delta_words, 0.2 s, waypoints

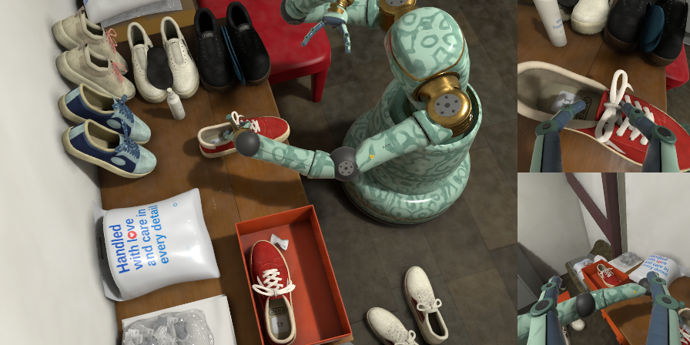R 106 820 668, -31 14 -94, -94 10 33, 83, tips 0 -50 96, 0 49 97. L -129 1158 659, -28 69 66, 87 -12 49, 37, tips 0 24 96, 0 -24 97. Camera 1250, -5 91 41, 100 5 0

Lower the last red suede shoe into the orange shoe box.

R right 1 tipaway 0 L left 2 down 9 away 4 open 1t500500500i500500500
